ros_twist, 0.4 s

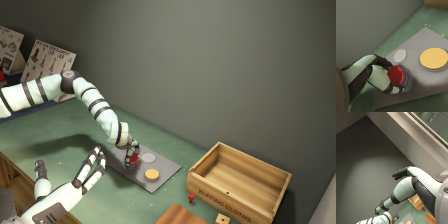R 437 -259 407, 9 98 15, 96 -12 25, 81, tips 13 -10 103, 18 89 104, 3 90 105. L 619 161 53, 0 1 -100, -56 -83 -1, 54, tips 14 -6 105, 18 -73 105, 3 -73 105. Base. Camera 481 -625 693, 29 84 -46, 96 -27 10

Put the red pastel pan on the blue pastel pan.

right_twist: {linear: {x: 0.000, y: 0.001, z: 0.000}, angular: {x: 0.00, y: 0.00, z: 0.00}}
right_gripper: {position: 0.081}
right_thumb: {thumb_x: 0.000, thumb_y: 0.000, thumb_z: 0.000}
right_index: {index_x: 0.000, index_y: 0.000, index_z: 0.000}
right_middle: {middle_x: 0.000, middle_y: 0.000, middle_z: 0.000}
left_twist: {linear: {x: -0.002, y: -0.001, z: -0.002}, angular: {x: -0.01, y: 0.01, z: -1.96}}
left_gripper: {position: 0.040}
left_thumb: {thumb_x: -0.003, thumb_y: 0.002, thumb_z: 0.000}
left_index: {index_x: 0.000, index_y: 0.000, index_z: 0.000}
left_middle: {middle_x: 0.000, middle_y: 0.000, middle_z: 0.000}
cmd_vel: {linear: {x: 0.000, y: 0.000}, angular: {z: 0.000}}
